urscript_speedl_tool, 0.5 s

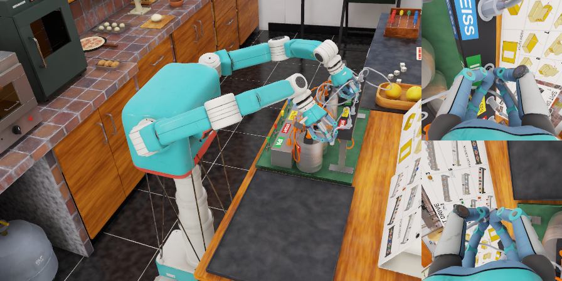R 302 881 1146, 50 76 -42, 4 47 88, 5, tips 0 -14 121, 5 0 117, 0 4 116, -14 0 122. L 462 906 1440, 50 84 -19, 82 -40 41, 4, tips 0 12 121, 4 0 116, 0 -6 117, -16 0 122. Base. Camera 1138, -7 59 80, 99 11 0

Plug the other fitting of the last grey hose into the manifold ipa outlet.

speedl(in_tool([0.000, 0.000, 0.000, 0.00, 0.00, 0.00]), a=5) # right
rq_move(255) # right
set_thumb([0.000, 0.000, 0.000]) # right
set_index([0.000, 0.000, 0.000]) # right
set_middle([0.000, 0.000, 0.000]) # right
set_ring([0.000, 0.000, 0.000]) # right
speedl(in_tool([0.006, -0.005, 0.012, 0.00, 0.00, 0.00]), a=5) # left
rq_move(255) # left
set_thumb([0.000, 0.000, 0.000]) # left
set_index([0.000, 0.000, 0.000]) # left
set_middle([0.000, 0.000, 0.000]) # left
set_ring([0.000, 0.000, 0.000]) # left
set_base([0.000, 0.000, 0.000])
